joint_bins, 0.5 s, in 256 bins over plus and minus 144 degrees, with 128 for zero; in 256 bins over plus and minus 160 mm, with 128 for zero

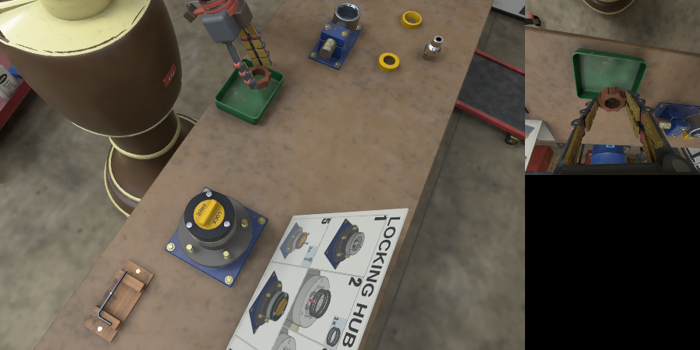R joints -3 -14 56 121 2 -7 -1, 433 20 89, 41 2 -91, -5 100 0, 55. Torso joints 259. Camera 629 -487 726, -13 38 -91, 94 35 1

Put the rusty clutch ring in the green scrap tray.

128 128 129 128 127 127 128 88 128
